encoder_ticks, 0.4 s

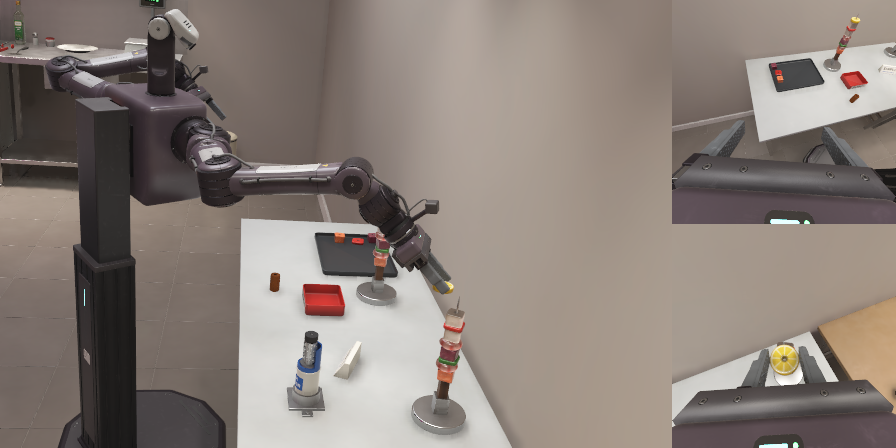R joints 85 118 -75 71 -54 -3 -89, 258 -873 331, 47 -55 -69, -76 -65 0, 41. L joints 72 115 -53 130 -50 38 -99, 397 308 374, 47 -57 -67, -78 -63 0, 110. Torso joints 755. Base. Camera -775 -1714 950, 61 70 -37, 78 -62 10
3015,3393,1199,2854,1428,2014,1036,41,2864,3354,1444,3526,1478,2481,918,110,755,0,0,2048

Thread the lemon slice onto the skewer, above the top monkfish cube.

2983,3321,1221,2748,1440,2030,1007,40,2864,3356,1443,3527,1479,2482,917,110,755,0,0,2048
